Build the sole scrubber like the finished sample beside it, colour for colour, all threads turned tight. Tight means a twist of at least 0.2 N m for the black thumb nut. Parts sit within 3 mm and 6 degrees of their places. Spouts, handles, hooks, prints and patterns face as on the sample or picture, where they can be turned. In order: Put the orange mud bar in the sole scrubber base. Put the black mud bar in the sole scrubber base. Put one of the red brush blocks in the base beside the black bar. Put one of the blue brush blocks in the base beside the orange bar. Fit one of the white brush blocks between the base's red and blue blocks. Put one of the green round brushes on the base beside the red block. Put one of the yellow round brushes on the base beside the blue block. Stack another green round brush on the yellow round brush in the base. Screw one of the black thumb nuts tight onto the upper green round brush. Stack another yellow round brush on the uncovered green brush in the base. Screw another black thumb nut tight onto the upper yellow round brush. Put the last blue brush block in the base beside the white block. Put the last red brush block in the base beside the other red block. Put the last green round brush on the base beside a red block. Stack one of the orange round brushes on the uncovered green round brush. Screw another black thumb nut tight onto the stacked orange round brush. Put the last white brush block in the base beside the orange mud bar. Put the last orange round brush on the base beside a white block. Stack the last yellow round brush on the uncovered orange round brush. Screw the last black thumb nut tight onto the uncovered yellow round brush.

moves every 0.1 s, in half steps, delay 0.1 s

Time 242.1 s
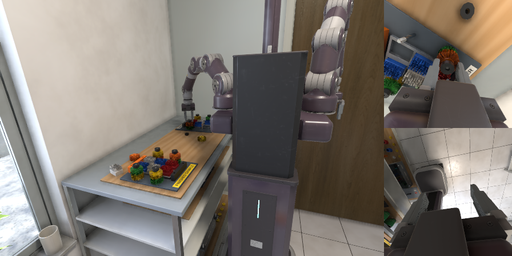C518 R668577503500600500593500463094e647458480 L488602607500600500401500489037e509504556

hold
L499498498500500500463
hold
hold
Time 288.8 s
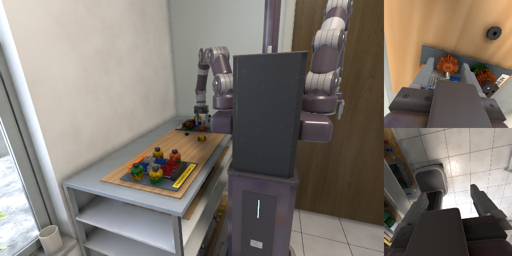C518 R668577503500600500593500463094e648457480 L511604591500600501404500529060e521491550

L496492402498532501500
L496498402498532501500
L494506402498532499500
L495512406498532499500
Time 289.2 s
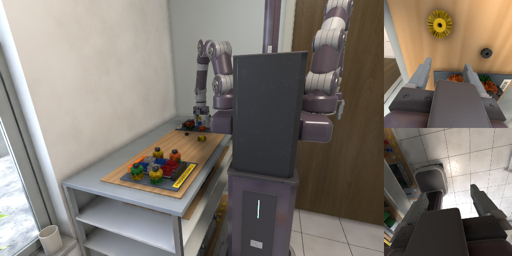C518 R668577503500600500593500463094e648458480 L510602570500600501414499551070e519482540

L497520428498524501500
L497526453498514501500
L499518475498508501500
hold
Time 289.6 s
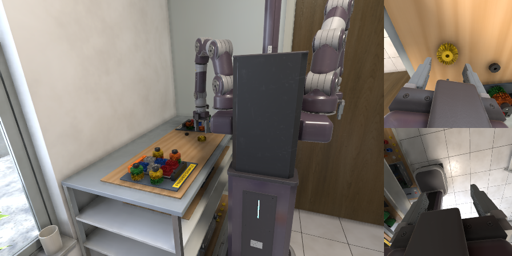C518 R668577502500600500593500463094e648458480 L509606554500600500424500565070e516482536

hold
hold
L498516499
L496536499
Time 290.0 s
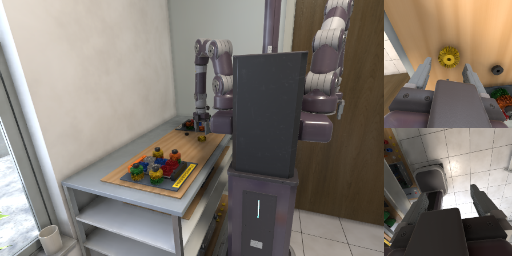C518 R668577503500600500593500463094e648458480 L509607554500600500425500567070e516483536

L496544501
L498542499
L499526498
L501512498
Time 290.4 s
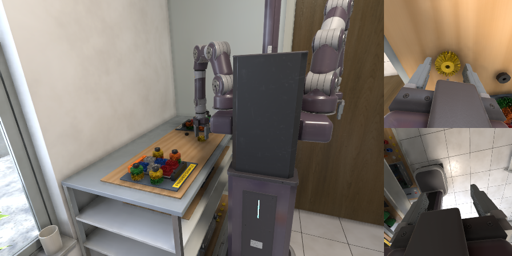C518 R668577503500600500593500463094e648457480 L508616554500600499425501566070e513491541

hold
hold
hold
L499498498502500499495
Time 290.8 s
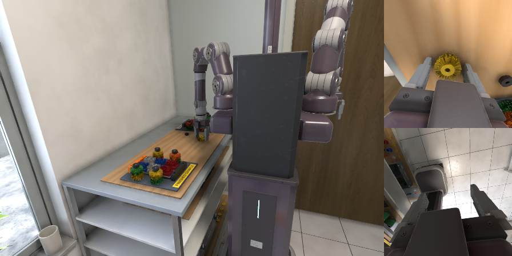C518 R668577503500600500593500463094e648458480 L508618554500600500425500566070e513492541

hold
L499498498500500500495
L499498498500500500495
hold
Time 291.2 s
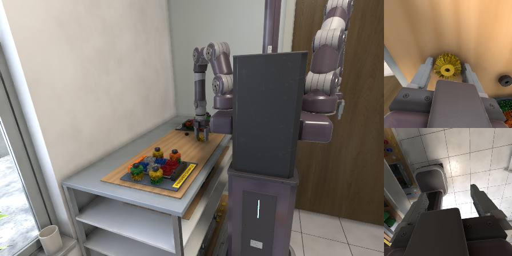C518 R668577503500600500593500463094e648458480 L508618554500600500425500566065e513492541

L501500498500500500495
hold
L500498500500500500495
hold
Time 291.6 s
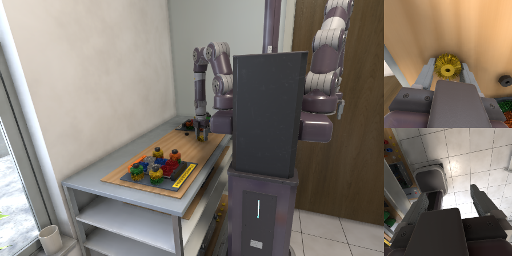C518 R668577503500600500593500463094e648458480 L508618554500600500425500566055e513492541

L499498498500500500495
L499498498500500500504
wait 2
L500468500
L501434504
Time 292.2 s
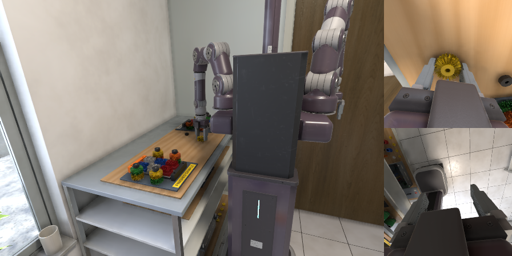C518 R668577503500600500593500463094e648458480 L508618554500600500425500566054e513492541

L503416518
L504412536
L504424561
L504446584
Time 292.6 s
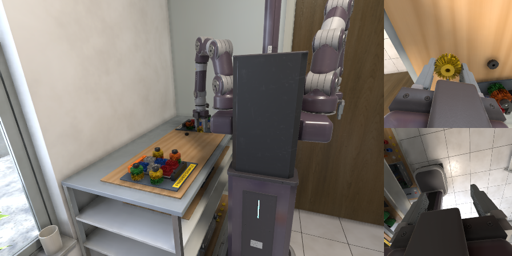C518 R668577502500600500593500463094e648458480 L508601558500600501425500566054e517479535

L507470600
L508488604
L508498604
L507502600
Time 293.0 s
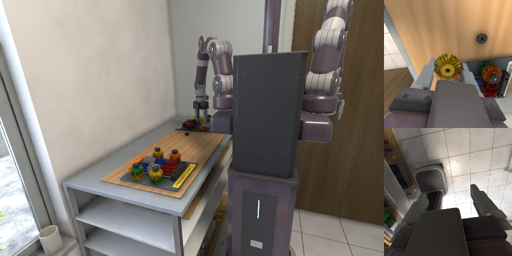C518 R668577503500600500593500463094e648457480 L510594579500600499425501566054e521480541

L506508581
L503512557504498499500
L502508529
hold
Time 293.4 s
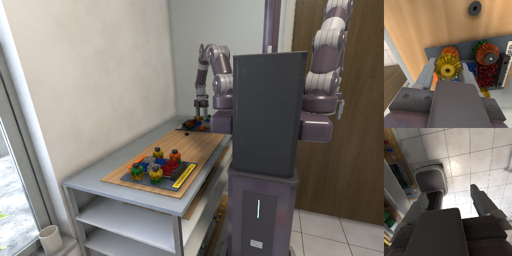C518 R668577503500600500593500463094e648457480 L511595597501600499425501566054e522488550

hold
hold
L500502500
L500506500
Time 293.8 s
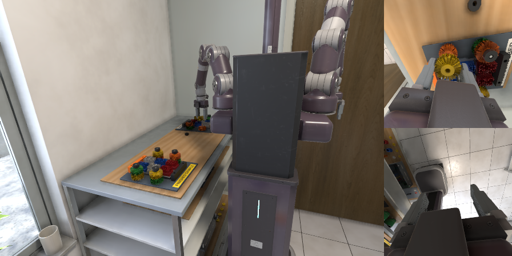C518 R668577503500600500593500463094e648457480 L511596598501600501425500566054e522489551

L499508498
L501508498
L501510498
L501514498
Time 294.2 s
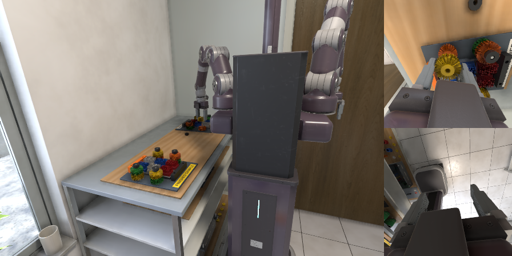C518 R668577503500600500593500463094e648457480 L511598598501600500425500566054e521491552

L499534498
L499550498
L499542498
L499520498
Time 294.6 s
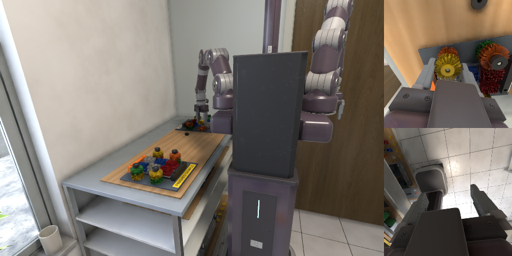C518 R668577503500600500593500463094e648457480 L511605598501600500425501566054e521496554

L501506496
hold
hold
hold
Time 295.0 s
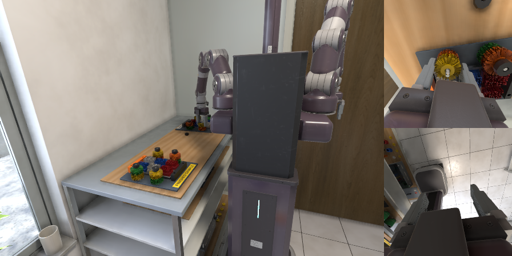C518 R668577503500600500593500463094e648457480 L511608598501600501425500566054e521498555

L500500500500500500510
L500500500500500500506
hold
hold
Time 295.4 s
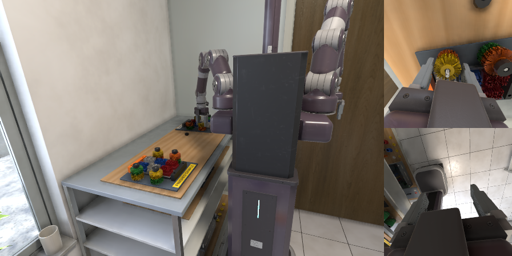C518 R668577503500600500593500463094e648458480 L511609599501600500425500566060e521498555

hold
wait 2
L499468496
L492440494500498500500
L466440476500486500500
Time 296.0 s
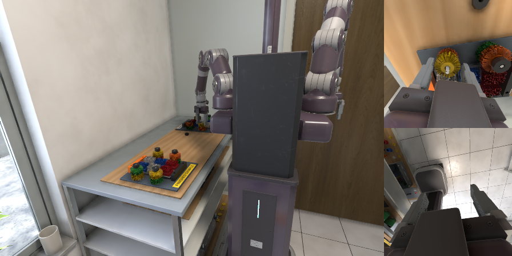C518 R668577503500600500593500463094e648457480 L511604598501600500425500566060e521496554

L440454456500476500500
L424476448500472500500
L417496446498470501482
L419516448498470501500
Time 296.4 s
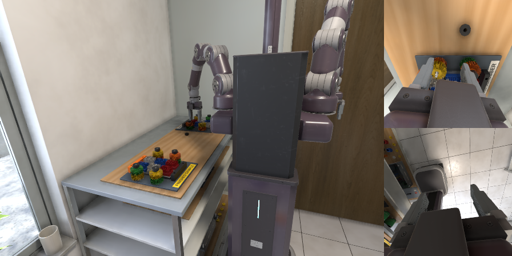C518 R668577502500600500593500463094e648457480 L497596589501600501414500551060e515487547

L428532451499472502500
L453544465499480502500
L477546484
L492528492501498502500
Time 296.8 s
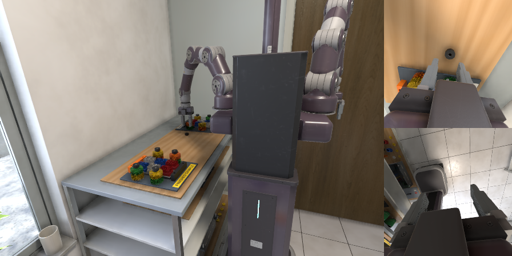C518 R668577503500600500593500463094e648458480 L484604581500600500407500536042e505491544

L499508496
hold
hold
L499518498
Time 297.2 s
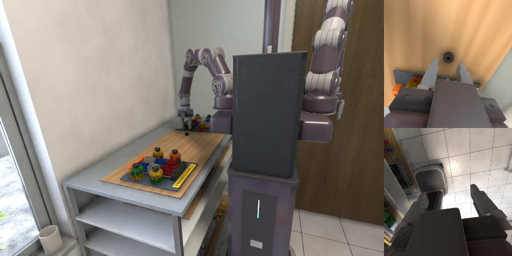C518 R668577503500600500593500463094e648458480 L484607581500600500406500535042e504493545

L498540499
L498548501
L500544500
L499528498
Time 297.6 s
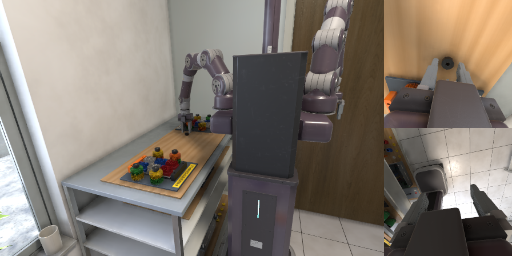C518 R668577503500600500593500463094e648458480 L483616581500600500406500535042e502499547

L499512498
hold
hold
L501498498
L501498498500500500460
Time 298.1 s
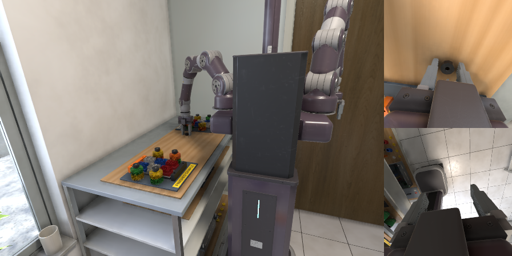C518 R668577503500600500593500463094e648458480 L483619581500600500406500535042e502503548

L499498498500500500460
L499498498500500500460
hold
hold
hold
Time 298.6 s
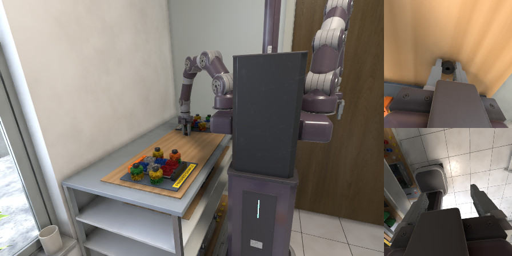C518 R668577503500600500593500463094e648458480 L483619581500600500406500535028e502503548

L501466498
L504430501500498500500
L517410508500496500500
L531406516500496500500
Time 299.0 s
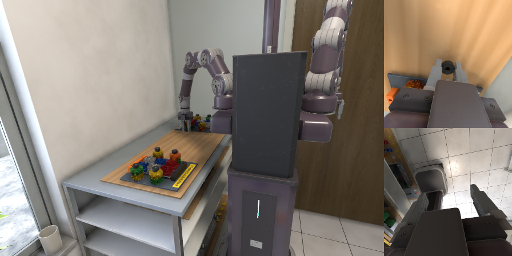C518 R668577503500600500593500463094e648458480 L484609582499600500406499534028e503497546

L554422531499492498500
L572446544499488498500
L585474551499486498500
L588494555500486500500
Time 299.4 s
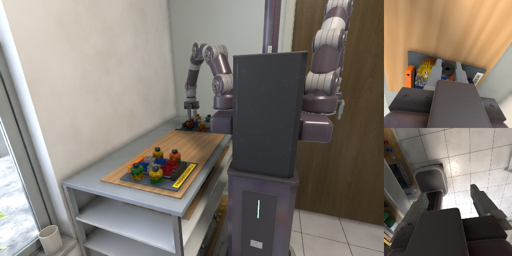C518 R668577503500600500593500463094e648458480 L497595589500600500404499528028e512486545

L572508544500488500500
L552514529501492498500
L527508515
L509500504502498499500
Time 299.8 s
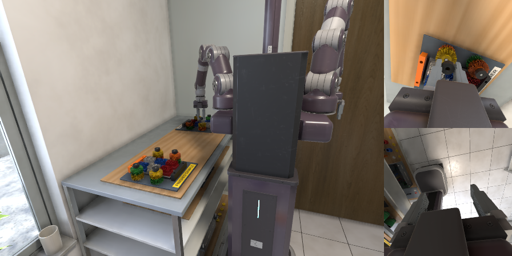C518 R668577503500600500593500463094e648457480 L511597598500600500402500520028e521489551

hold
hold
L499504498
L499508498
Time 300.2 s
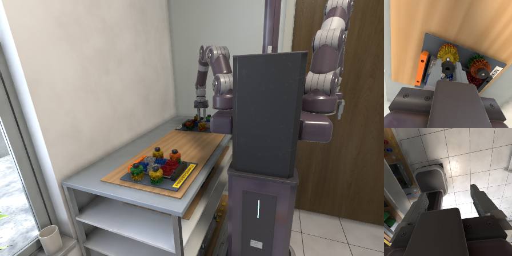C518 R668577503500600500593500463094e648457480 L512597598500600500402500520028e522489551

L499510498
L501508498
L501508498
L499508498
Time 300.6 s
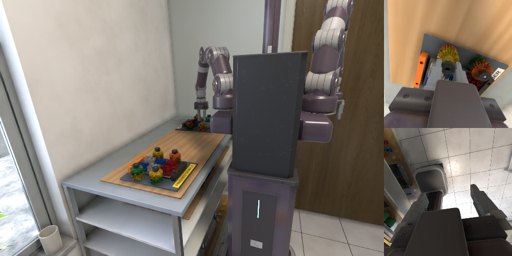C518 R668577503500600500593500463094e648457480 L512599598500600500402500520028e522491552

L499512498
L499514498
L499508498
hold
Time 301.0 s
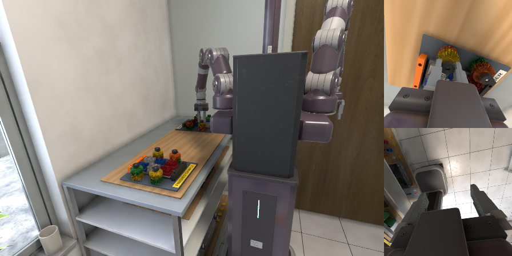C518 R668577503500600500593500463094e648457480 L512602598500600500402500520028e521493553

hold
L501504498500544500500
L501504498502590499500
L501504496502606499500
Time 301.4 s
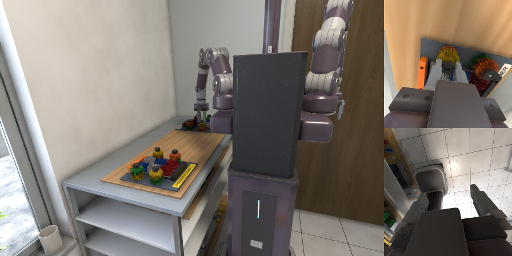C518 R668577503500600500593500463094e648457480 L512602598500600500409500542028e521493553

L501504496500606500500
L501504496500606500500
L501504496500606500500
L499504496500606500500
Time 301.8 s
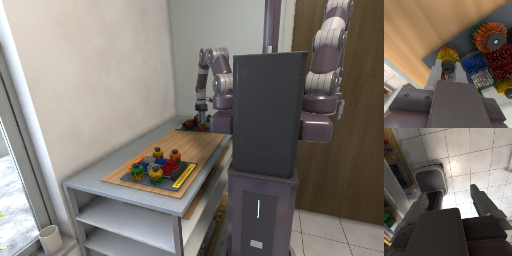C518 R668577503500600500593500463094e648458480 L511602598500600501467499594028e521493553

L499504496499606498500
L498504494500606500500
L498504494500608500500
L498504494499608498500
